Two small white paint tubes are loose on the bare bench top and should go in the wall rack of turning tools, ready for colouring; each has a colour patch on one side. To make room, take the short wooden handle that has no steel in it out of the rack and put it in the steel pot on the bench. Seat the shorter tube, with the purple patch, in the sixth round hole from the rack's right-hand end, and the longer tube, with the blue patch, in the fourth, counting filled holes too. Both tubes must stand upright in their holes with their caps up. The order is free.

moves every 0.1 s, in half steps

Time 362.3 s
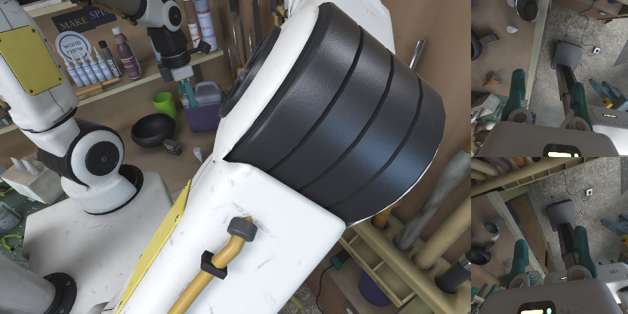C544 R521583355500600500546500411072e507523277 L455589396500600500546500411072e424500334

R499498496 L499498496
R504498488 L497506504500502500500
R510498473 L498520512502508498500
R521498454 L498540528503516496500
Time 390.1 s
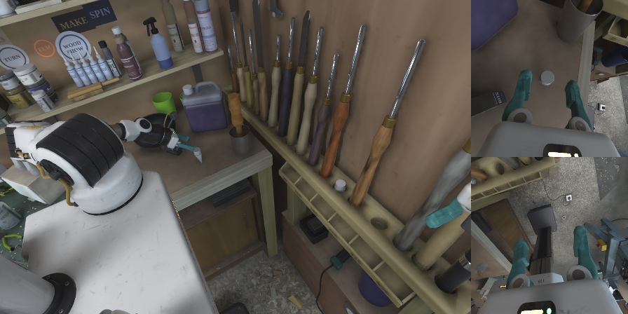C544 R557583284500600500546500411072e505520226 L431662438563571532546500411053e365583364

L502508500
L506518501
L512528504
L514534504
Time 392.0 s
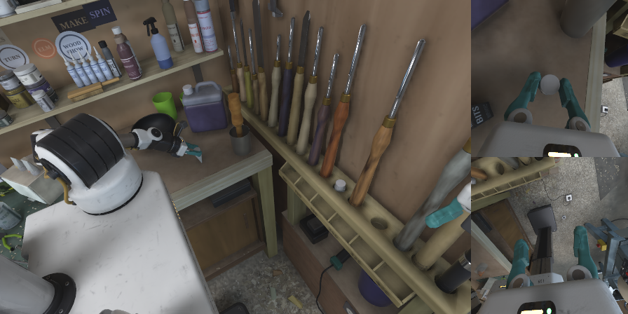C544 R557583284500600500546500411072e505520226 L435675440563571532546500411028e371593367

L500486500500500500490
L502472500
L504454501
L504440501
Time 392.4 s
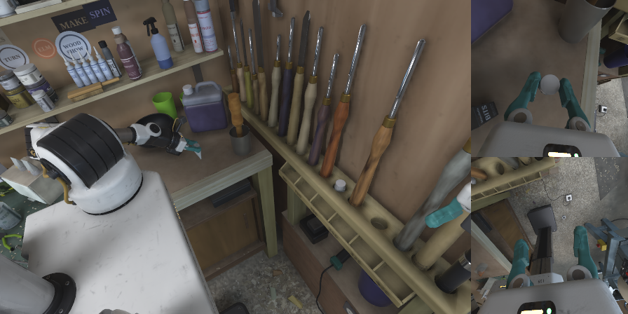C544 R557583284500600500546500411072e505520226 L436668440562571532546500411027e370588368

L502438498
L502444498500500498500
L502458500
L502470500
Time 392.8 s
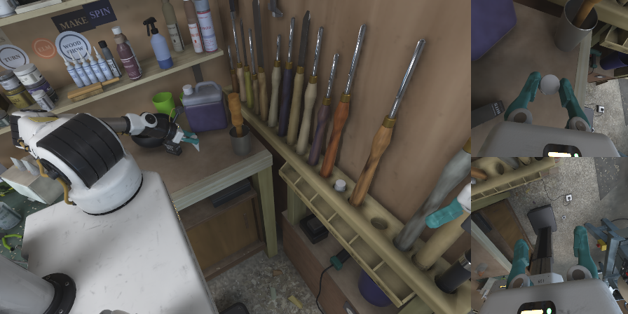C544 R557583284500600500546500411072e505520226 L436658440563571532546500411027e367579369

L502484498e497498495
L500492498
hold
hold
hold
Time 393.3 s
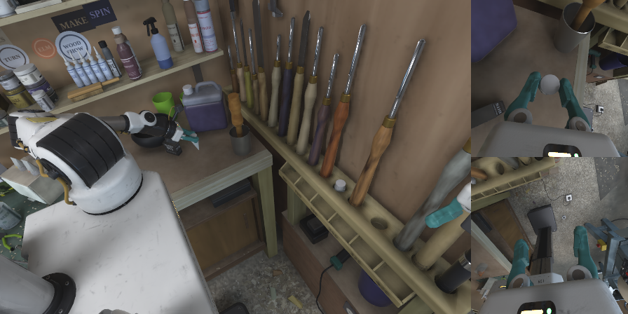C544 R557583284500600500546500411072e505520226 L436657441563571532546500411027e367579368

L514498488500502500500
L530496474
L551494457500504500500
L569492443500506500500
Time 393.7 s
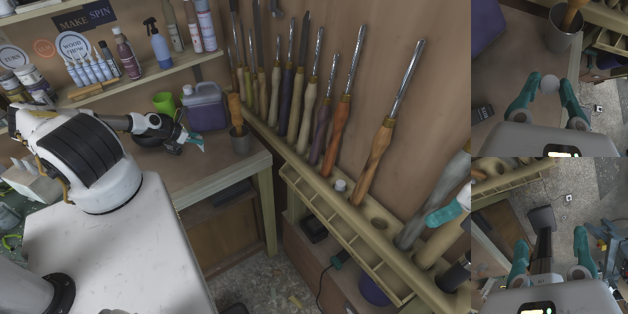C544 R557583284500600500546500411072e505520226 L444657434564571531544500410027e368575370

L582492433500510500500
L589492428500510500500
L591492426500510500500
L589490426500508500500
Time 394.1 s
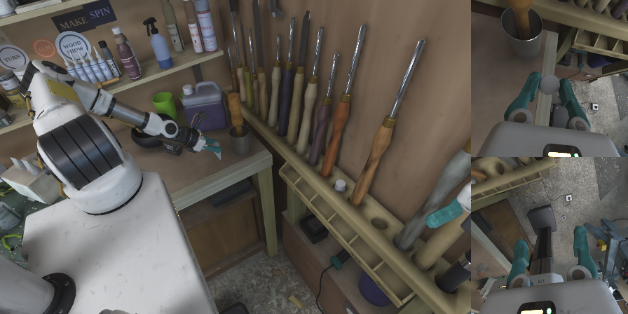C544 R557583284500600500546500411072e505520226 L462655420566570527538500408027e381560384

L589490426500508500500
L587492425500508502500
L588492423500508502500
L587492425500508500500
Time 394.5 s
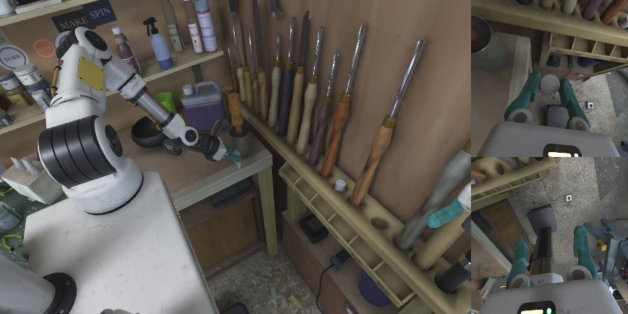C544 R557583284500600500546500411072e505520226 L481654405566571523533500406027e405549394

L587490425500510500500e597492514
L589490426500510500500e596496507
L587490425500508500500e599498500
L587492425500508500500e598500494
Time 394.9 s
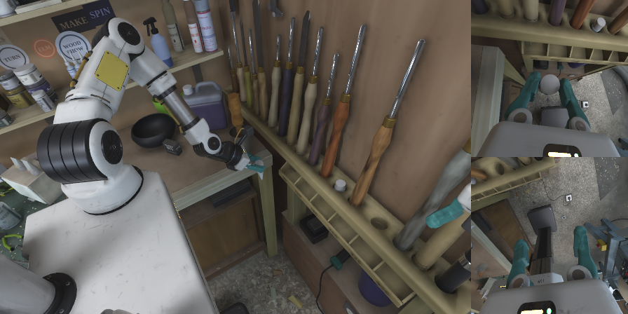C544 R557583284500600500546500411072e504520226 L499653390568571519527500404027e426548395

L587492425500508500500e595502487
L589490426500508500500e594502481
L587490425500508500500
L587492425500510500500
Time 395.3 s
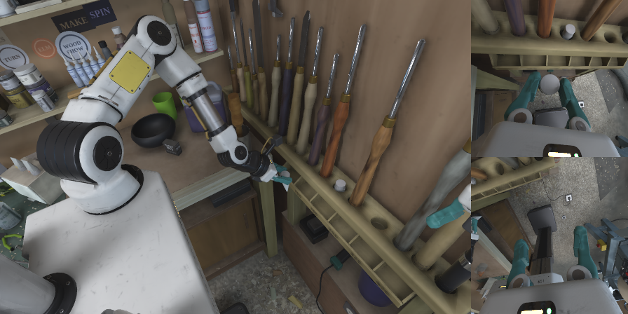C544 R557583284500600500546500411072e504520226 L518651374569571515522500402027e445548392

L585492425500510500500
L587490425500508500500
L587490427500508500500e573506452
L587490427500508500500e570510447
